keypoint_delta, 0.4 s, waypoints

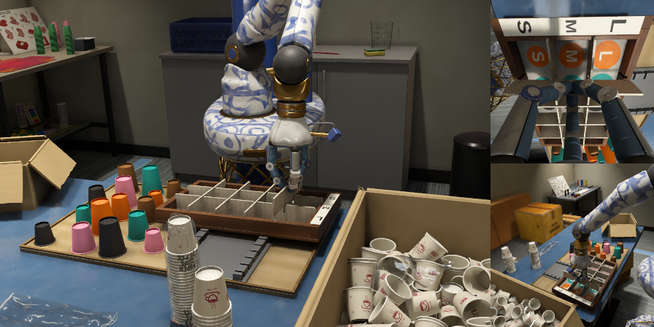R 75 450 1088, -3 100 -7, -78 -7 -62, 1, tips 0 -9 145, 6 3 146, -9 5 146. Base. Camera 546, -1 34 94, 100 4 0

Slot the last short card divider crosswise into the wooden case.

R501506500496499497503500503t500506496i489498494m513493493 B500500500
